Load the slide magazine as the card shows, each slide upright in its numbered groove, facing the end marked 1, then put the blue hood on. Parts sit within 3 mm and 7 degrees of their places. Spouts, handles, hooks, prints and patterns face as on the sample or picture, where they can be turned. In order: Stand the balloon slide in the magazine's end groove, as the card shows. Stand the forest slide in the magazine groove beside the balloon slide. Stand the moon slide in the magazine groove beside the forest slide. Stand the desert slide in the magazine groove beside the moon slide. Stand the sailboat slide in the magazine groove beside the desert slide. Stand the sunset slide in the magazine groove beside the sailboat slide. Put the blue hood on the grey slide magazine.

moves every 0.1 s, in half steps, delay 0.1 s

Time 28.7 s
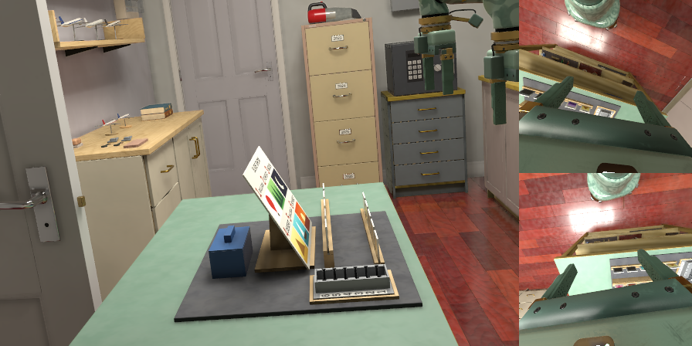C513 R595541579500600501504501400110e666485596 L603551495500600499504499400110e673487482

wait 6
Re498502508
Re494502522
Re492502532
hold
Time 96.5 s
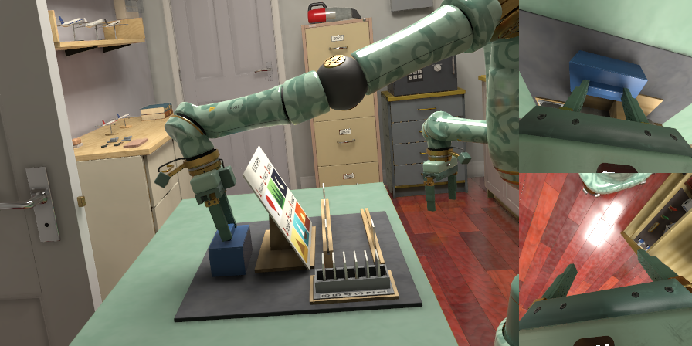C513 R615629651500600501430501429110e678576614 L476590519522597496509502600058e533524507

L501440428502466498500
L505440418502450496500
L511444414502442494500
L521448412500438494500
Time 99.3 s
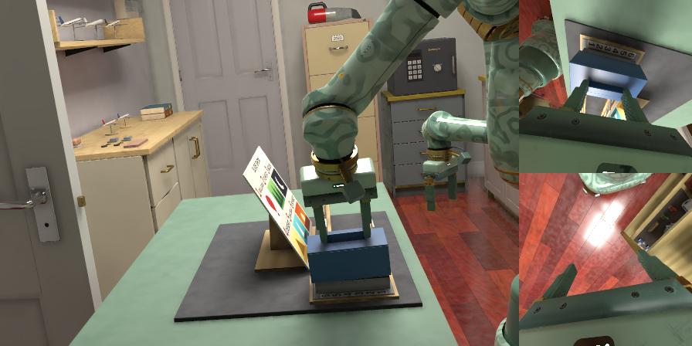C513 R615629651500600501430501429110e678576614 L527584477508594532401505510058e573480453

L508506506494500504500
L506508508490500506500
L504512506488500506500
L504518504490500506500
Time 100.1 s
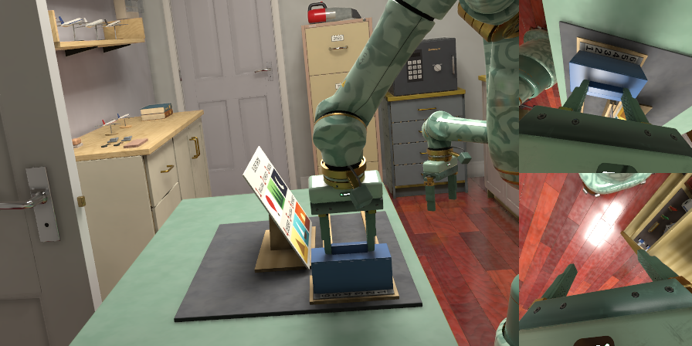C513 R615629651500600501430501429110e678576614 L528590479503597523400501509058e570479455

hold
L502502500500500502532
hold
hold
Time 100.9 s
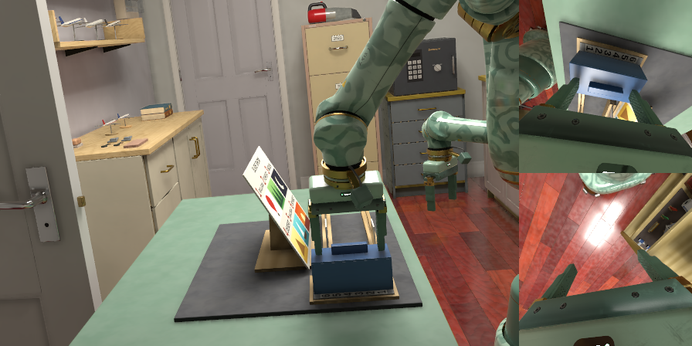C513 R615629651500600501430501429110e678576614 L528589479502597523400500509090e570479455

L504444500
L510432500
L518428500
L524432498
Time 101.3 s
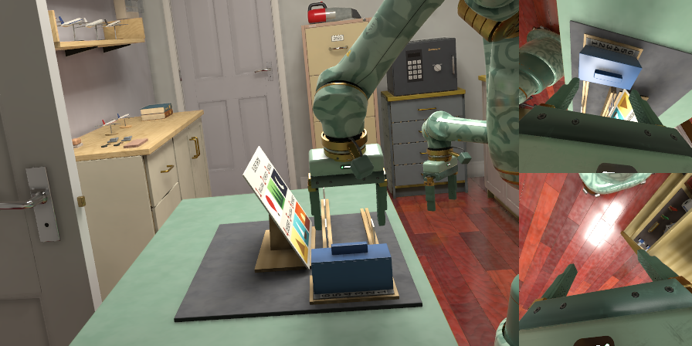C513 R615629651500600501430501429110e678576614 L529577479502597522400500509090e575473455

L530444498
L530460498
L522474498
L514486498
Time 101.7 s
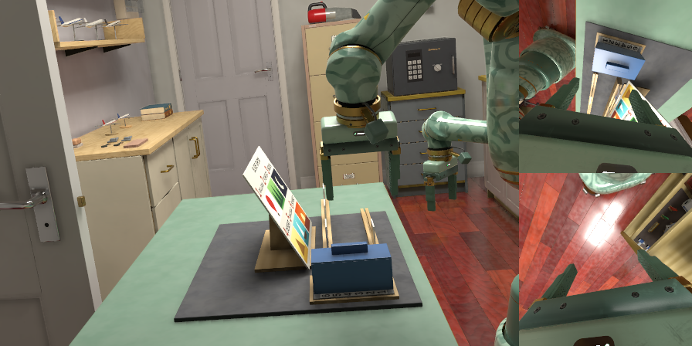C513 R615629651500600501430501429110e678576614 L535566479502597522400500509090e585464455

hold
hold
hold
hold
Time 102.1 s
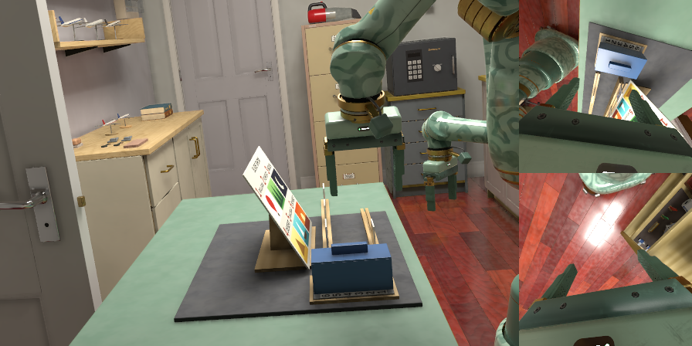C513 R615629651500600501430501429110e678576614 L536566478502597523400500509090e587463455

hold
hold
hold
hold
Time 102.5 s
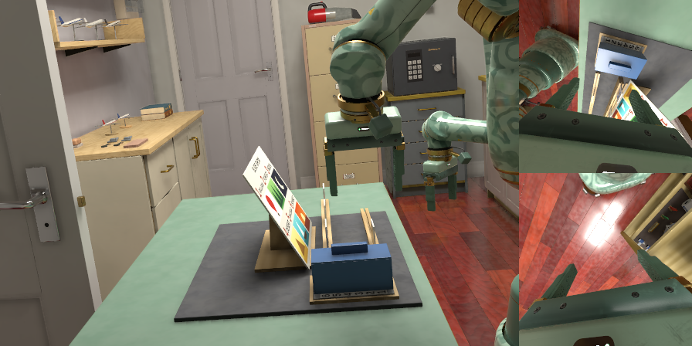C513 R615629651500600501430501429110e678576614 L536566478502597523400500509090e587463455

hold
hold
hold
hold
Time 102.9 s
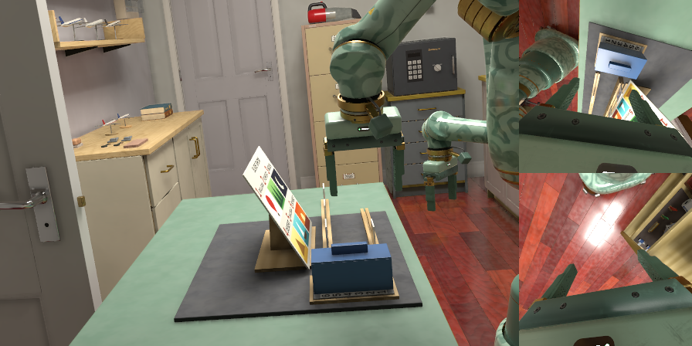C513 R615629651500600501430501429110e678576614 L536566478502597523400500509090e587463455

done
